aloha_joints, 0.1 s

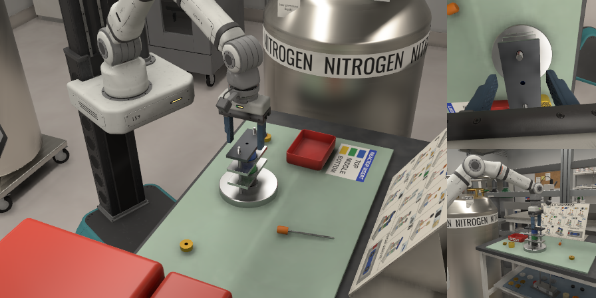R joints 3 38 74 0 68 -118, 692 -37 166, -1 0 -100, -91 -41 1, 68. Torso joints 496. Base. Camera 1519 -741 900, -65 50 -57, 64 77 -5
[0.059, 0.669, 1.296, 0.002, 1.183, -2.052, 0.62, 0.496, 0.000, 0.000, 0.000]

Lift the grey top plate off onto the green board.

[0.059, 0.677, 1.309, 0.002, 1.162, -2.051, 0.62, 0.496, 0.000, 0.000, -0.001]
